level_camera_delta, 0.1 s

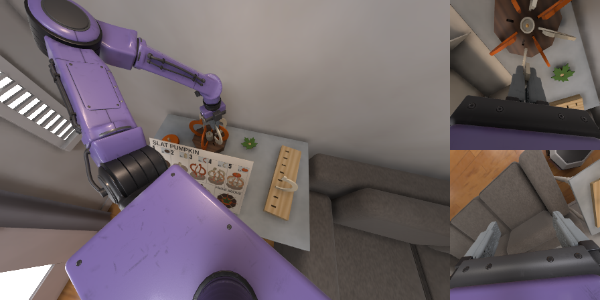R 565 239 -263, 0 100 0, -77 0 64, 94. L -47 545 443, 1 100 -1, 85 -1 53, 9. Base. Head 40 60. Camera 760, 0 87 50, 100 0 0

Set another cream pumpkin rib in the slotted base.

R501501500 L485521510501503501491 B500500500
